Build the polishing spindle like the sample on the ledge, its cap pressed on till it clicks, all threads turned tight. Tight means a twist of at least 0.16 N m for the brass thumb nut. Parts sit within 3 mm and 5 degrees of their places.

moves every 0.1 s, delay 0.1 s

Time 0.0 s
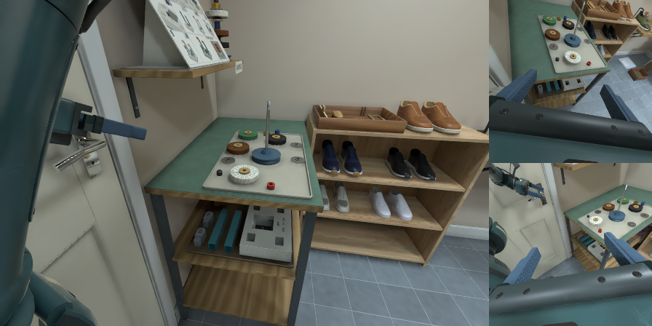C528 R564513297431538561563490577110e627557234 L446536349554548569580494441110e480479286 E527528

hold
R500498500 L500498500
R500494500e500494500 L500494500e500493500
R500488500e500487500 L500487500e500486500
R500481500e500481500 L500481500e500481500
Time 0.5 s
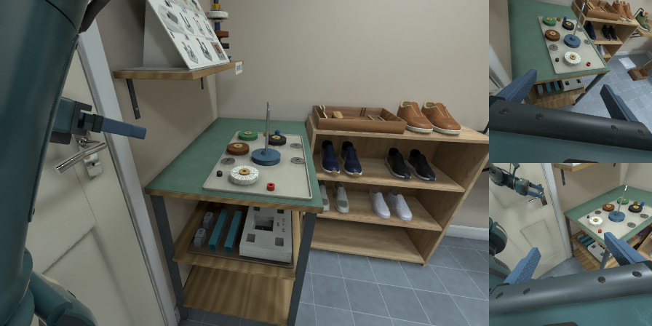C528 R564513297431538561563491577110e627557235 L446536349554548569580494441110e480480286 E527528

R500477500e500477501 L500477500e501480499
R500476500e500476502 L500476500e501479498
R500477500e500478501 L500477500e501480499
R500478500e500479501 L500478500e500480500
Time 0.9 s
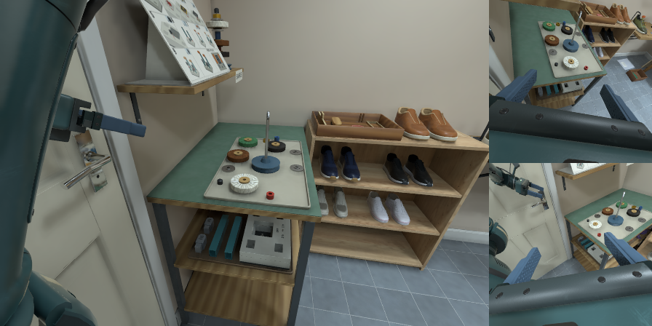C528 R564512297431538561563491577110e627557235 L446534349554548569580494441110e481480285 E527528

R500480500e500480500 L500480500e500480500
R500481500e500481499 L500481500e499480501
R500480500e500480500 L500480500e500480500
R500480500e500480500 L500481500e499480501
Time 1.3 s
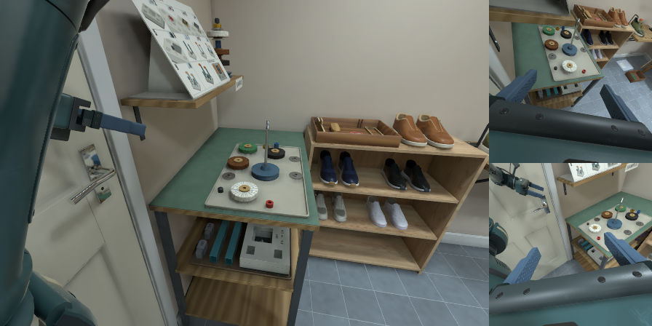C528 R564512297431538561563491577110e627555235 L446534349554548569580494441110e481479285 E527528

R500480500e500480500 L500480500e500480500
R500481500e500481499 L500481500e500480500
R500481500e500480499 L500481500e499480500
R500480500e500480500 L500481500e499480500
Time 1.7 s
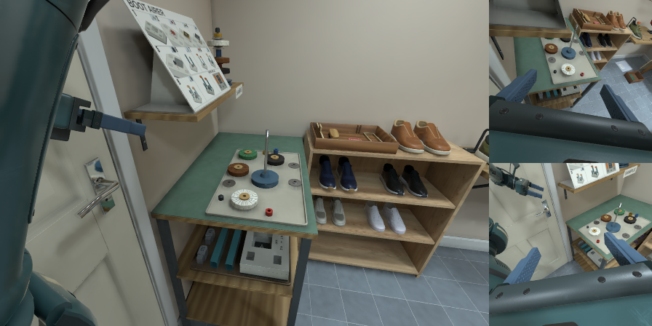C528 R564512297431538561563491577110e627556235 L446534349554548569580494441110e481480285 E527528

R500480500e500480500 L500480500e500480501
R500482500e500482499 L500482500e499480502
R500487500e501486497 L500487500e498481503
R500494500 L500494500e499490502
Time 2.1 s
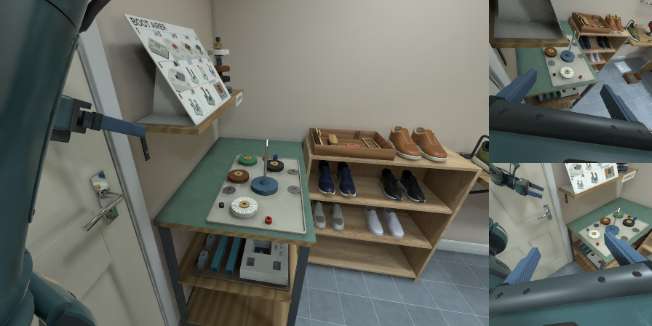C528 R563512297431538561563490577110e627557235 L446535349554548569580494441110e481480285 E527528

hold
hold
L500499500
hold
hold
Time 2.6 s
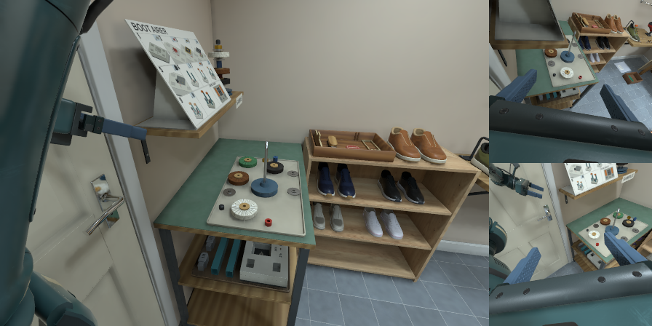C528 R564513297431538561563490577110e627557234 L446536349554548569580494441110e480480286 E527528

B500499501
B501498503
B502496505
B503494508
B504492511
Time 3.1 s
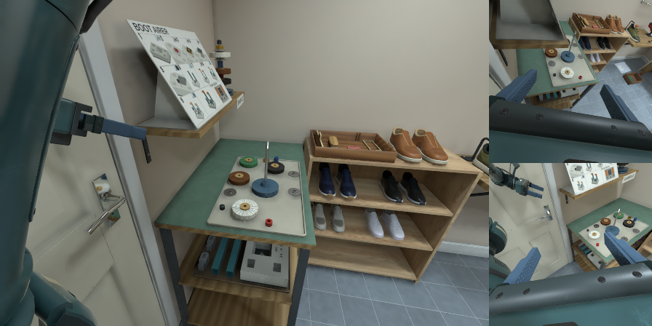C528 R563513297431538561563490577110e627557234 L446536349554548569580494441110e480480286 E527528

B505490514
B506487517
B506485520
B507484522
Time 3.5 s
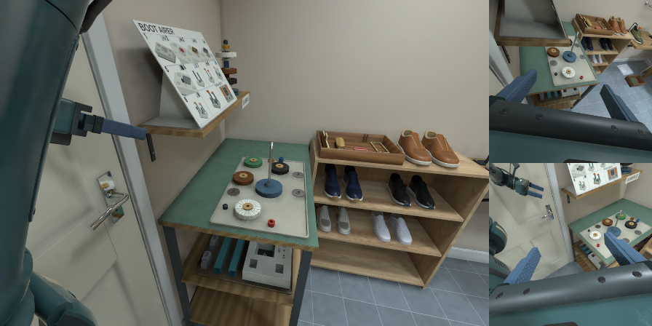C528 R563513297431538561563490577110e627557234 L446536349554548569580494441110e480480286 E527528

B509482524
B510480527
B511478530
B511477532
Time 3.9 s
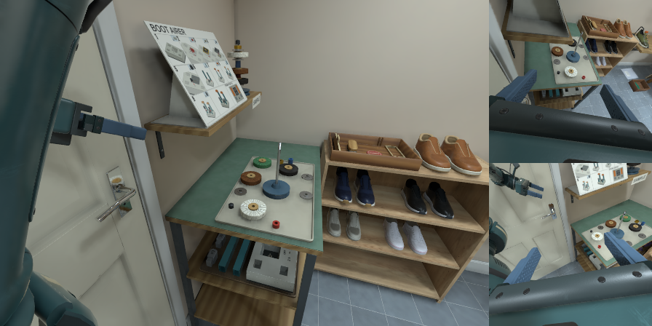C528 R563513297431538561563490577110e628557236 L446536349554548569580494441110e481480286 E527528

B512475534
B513474536
R501500500 B514473538
B514471540
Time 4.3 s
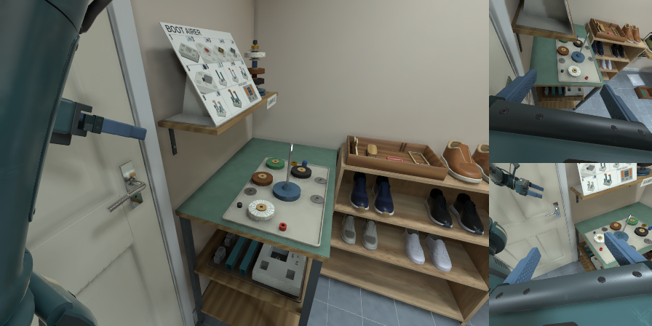C528 R563513297431538561563490577110e627557234 L446536349554548569580494441110e480480286 E527528

B515469542
B515468543
B516467545
B517467546
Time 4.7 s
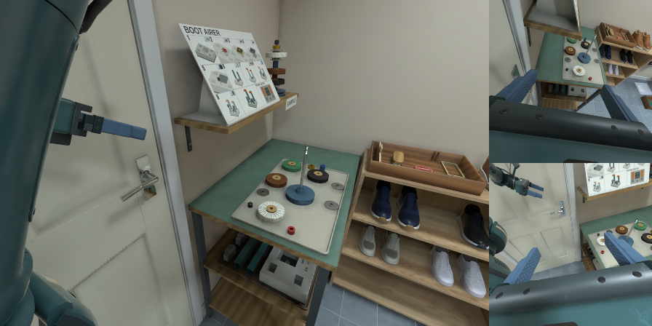C528 R564513297431538561563490577110e627557234 L446536349554548569580494441110e480480286 E527528

B518466548
B518464549
B518463551
B519463552
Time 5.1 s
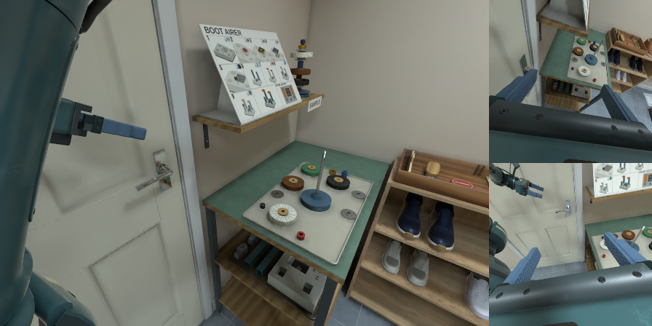C528 R564513297431538561563491577110e627557234 L446536349554548569580494441110e480479286 E527528

B519463552
B520462553
B520461553
B520461554
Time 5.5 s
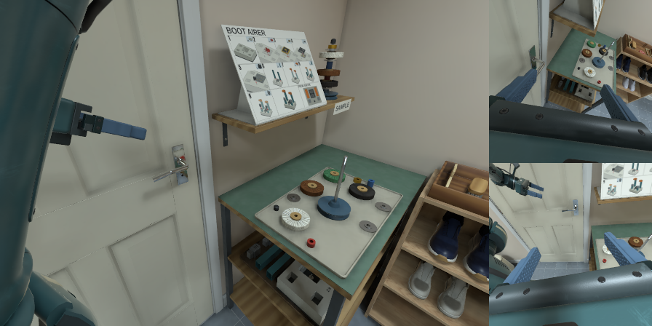C528 R564513297431538561563491577110e627557234 L446536349554548569580494441110e480479286 E527528

B519461553
B520461554
B520461554
B520461554
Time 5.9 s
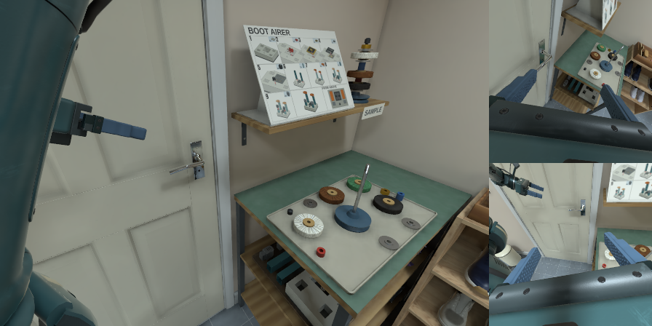C528 R564513297431538561563490577110e627557234 L446536349554548569580494441110e480480286 E527528

B519461553
B519462553
B519463552
B519463551
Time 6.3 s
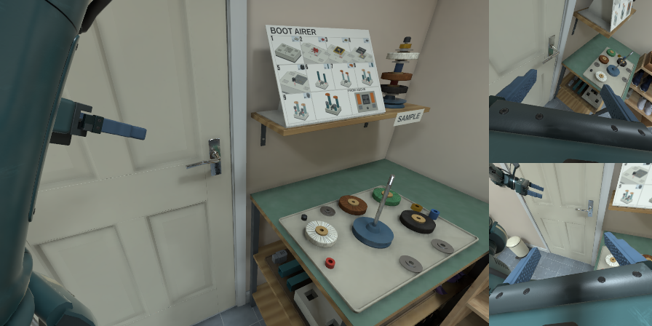C528 R564513297431538561563490577110e627557235 L446536349554548569580494441110e480480286 E527528

B519463550
B518464549
B517465548
B517466547
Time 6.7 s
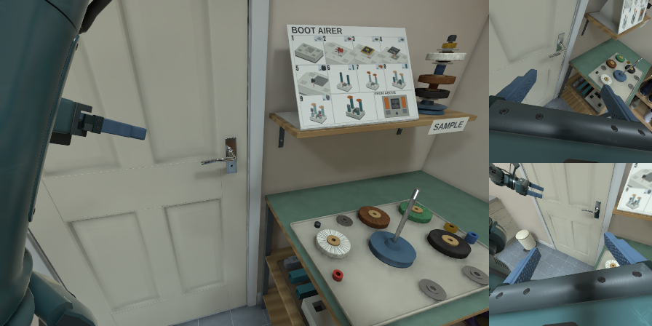C528 R564513297431538561563491577110e627557234 L446536349554548569580494441110e480480286 E527528

B517467546
B516469544
B515470542
B514470540
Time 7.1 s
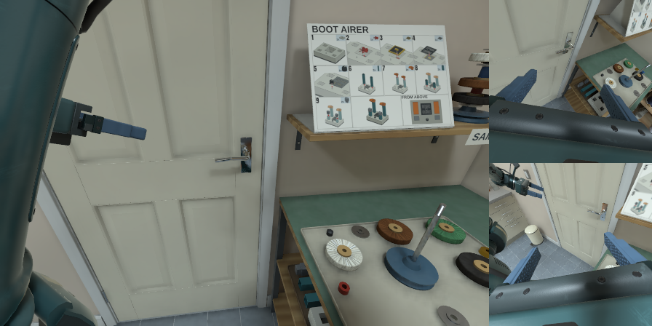C528 R564513297431538561563491577110e627557234 L446536349554548569580494441110e480480286 E527528

B514472538
B513474537
B512475534
B511476532
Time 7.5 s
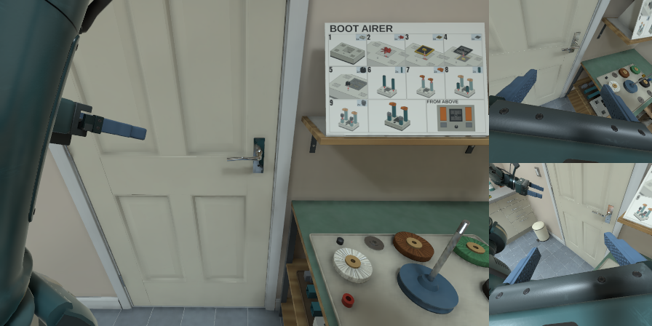C527 R564513297431538561563490577110e628557236 L446536349554548569580494441110e481480286 E527528

B511478530
B510480527
B509482525
B507484523
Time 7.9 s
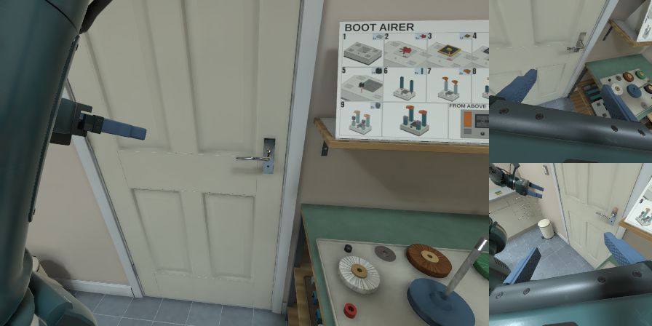C528 R564513297431538561563491577110e627557234 L446536349554548569580494441110e480480286 E527528

B506486520
B506487517
B505489514
B504491511
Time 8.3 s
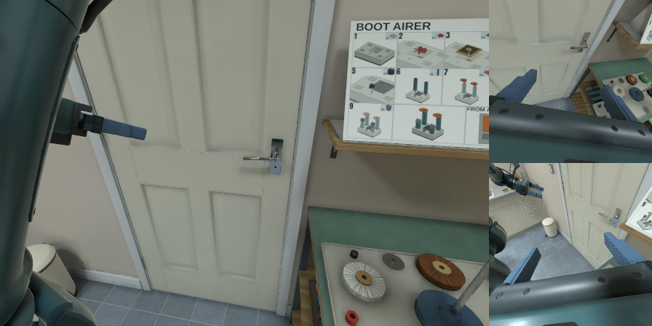C528 R564513297431538561563490577110e627557234 L446536349554548569580494441110e480480286 E527528

B503494509
B502496506
B501498503
hold
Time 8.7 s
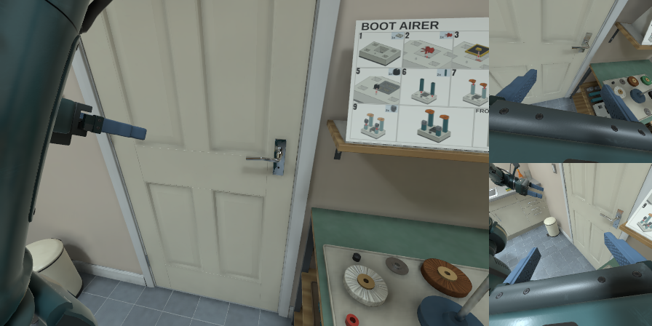C528 R564513297431538561563491577110e627557234 L446536349554548569580494441110e480480286 E527528

hold
E499500
E485501
E458504
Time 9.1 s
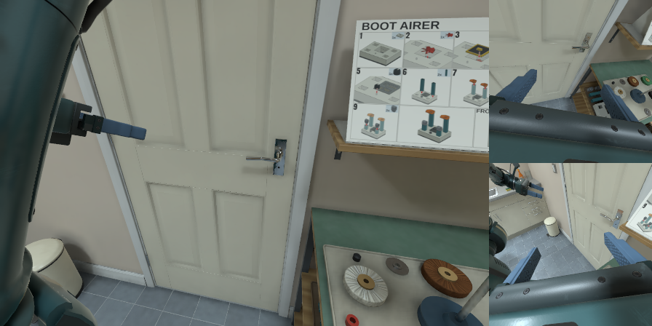C528 R563513297430538561563490577110e627557235 L446536349554548569581494441110e480480286 E527528

E423507
E393509
E372511
E367511
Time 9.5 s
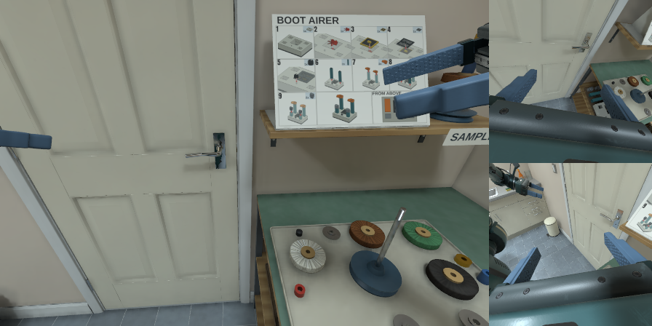C529 R536512313414538534533490594110e617556276 L408535323528548583596494471110e461479275 E507529

E376511
E399509
E434506
hold
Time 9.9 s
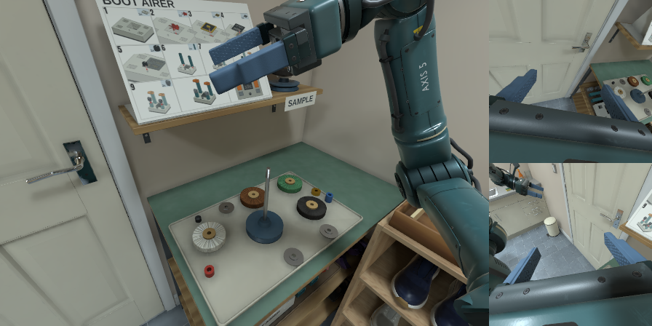C532 R489511319408538488483490598110e577555326 L372534264483548586597494522110e443478249 E478532

hold
hold
hold
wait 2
R506514504500502500468
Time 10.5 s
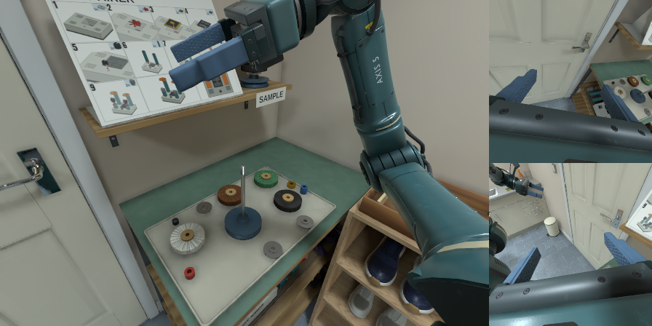C532 R482511318410538481475490596110e569555331 L370534254477548585595494530110e441478244 E473532

R513528509499504499500
R519538512499505499500
R522544514499506499500
R522548514499506498500
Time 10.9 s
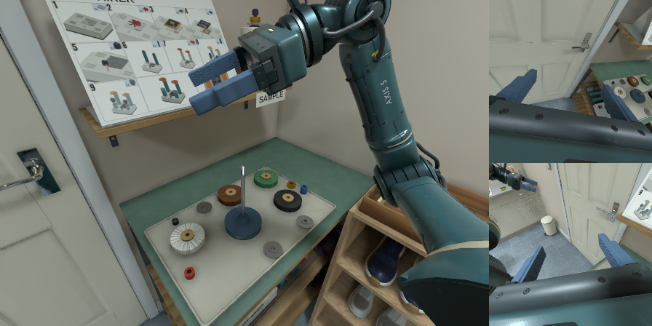C532 R487522321409538485480491598087e579563327 L370534254477548585595494530110e441478244 E473532

R522548514499506498500
R521548514499506498500e534525466
R521549514499506498500e529524464
R519549513498509497500e526521463
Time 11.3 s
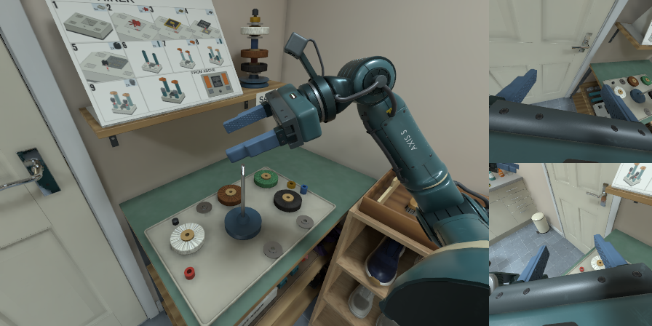C532 R497543327409540493490493599078e596574313 L370534254477548585595494530110e441478244 E473532

R517549512497512496500e522519463
R516550512497515496500e518519462
R515552513497517495500e514520462
R515552512497517495500
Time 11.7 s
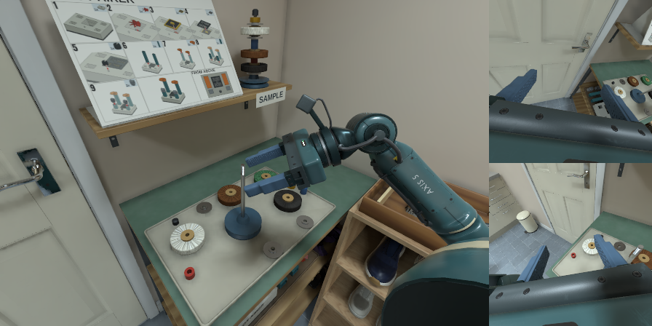C532 R505564333411544508507497600078e605584296 L370534254477548585595494530110e441478244 E473532

R515552512497517495500
R516554512497517495500
R516553512497517496500
R516553511497518496500
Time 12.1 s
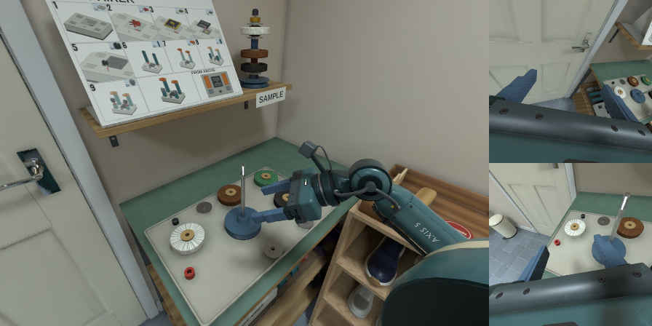C532 R512587338419551528532499595078e608592280 L370534254477548585595494530110e441478244 E473532

R516552511497517495500
R516552512497517495500
R516551511497517496500
R514542509498514496500
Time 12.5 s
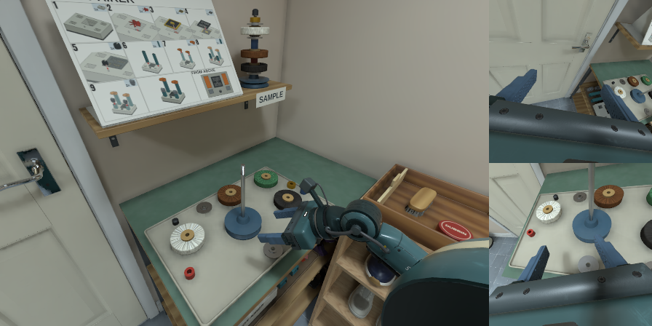C532 R519611343432558545556501583078e605600265 L370534254477548585595494530110e441478244 E473532

R511531506498510497500
R505516503499505498500
R502505501
hold
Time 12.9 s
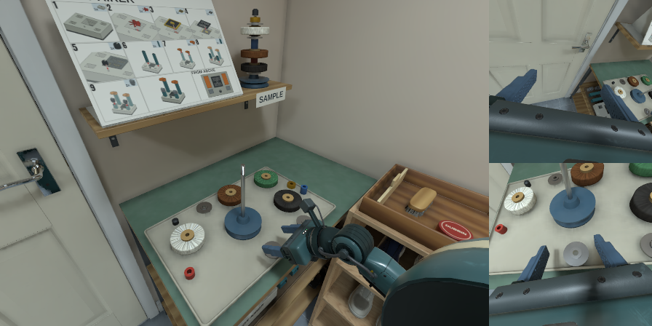C532 R523625345442562554568500573078e600605258 L370534254477548585595494530110e441478244 E473532

R500500500500500500500
R499501500
R497509503
R496517505
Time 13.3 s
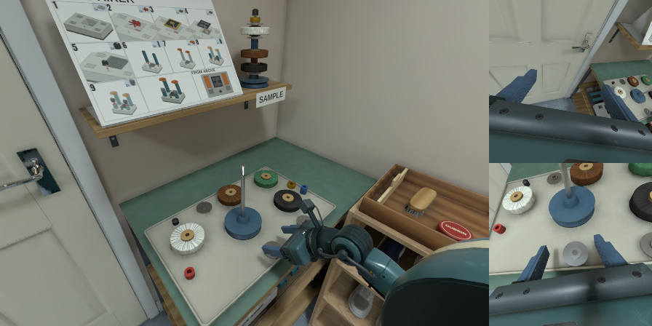C532 R523626346442562554568500573078e600605258 L370534254477548585595494530110e441478244 E473532

R497521505
R498521503
R499516501
R500510500
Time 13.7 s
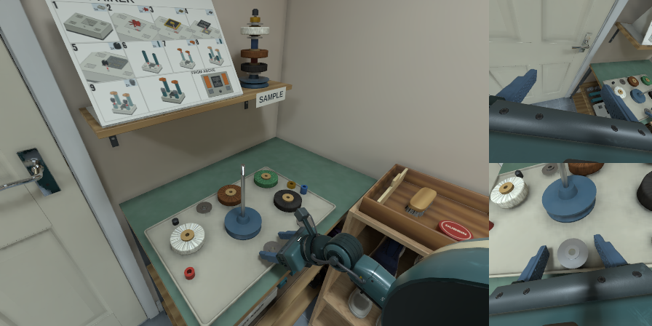C532 R522635347442562554568500573078e598607258 L370534254477548585595494530110e441478244 E473532

R501506500
hold
hold
R500500500500500500460
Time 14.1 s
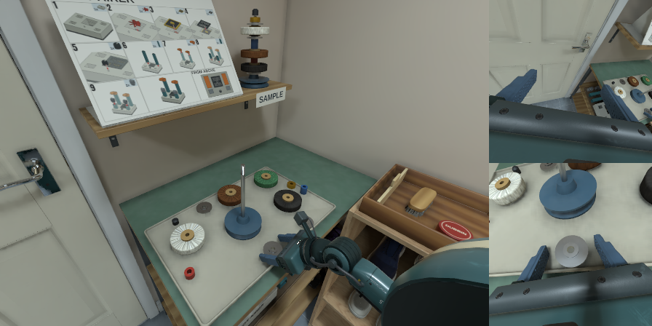C532 R522637347442562554568500573078e597607257 L370534254477548585595494530110e441478244 E473532

R500500500500500500460
R500500500500500500460
R500500500500500500460
R500500500500500500460
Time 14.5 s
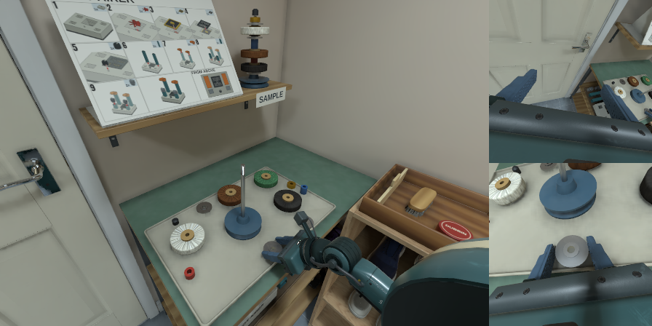C532 R522637347442562554568500573053e597607257 L370534254477548585595494530110e441478244 E473532

R500500500500500500490
R500500500500500500490
R500500500500500500490
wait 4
R499486500
R499472501
R498463503500499500500
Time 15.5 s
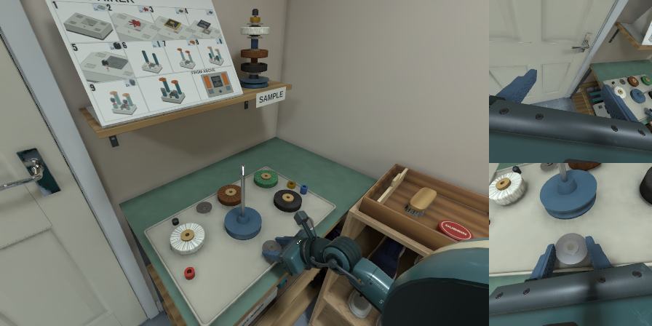C532 R522635347442562554568500573051e598607257 L370534254477548585595494530110e441478244 E473532

R496459505
R494454508500499500500
R494452509500498500500
R493452509
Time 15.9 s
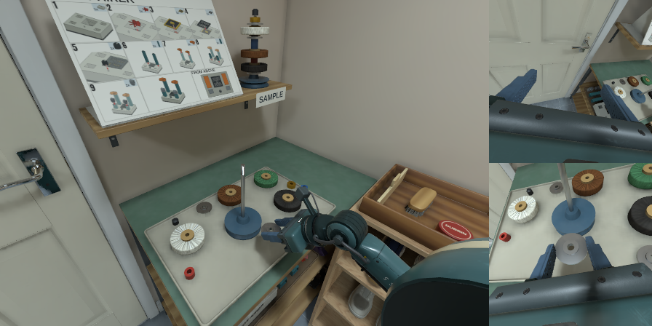C532 R520616350442562553567500574051e599605266 L370534254477548585595494530110e441478244 E473532

R493452510500498500500
R493452510
R493452510500499500500
R492452510500498500500
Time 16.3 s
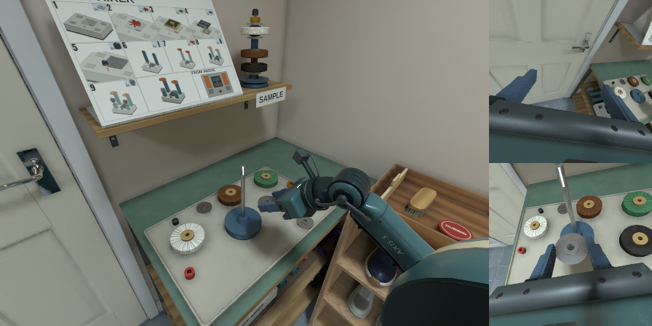C532 R517595354441562551565500576051e598600284 L370534254477548585595494530110e441478244 E473532

R492456511
R490470515501499501500
R489484516501499501500
R493494511
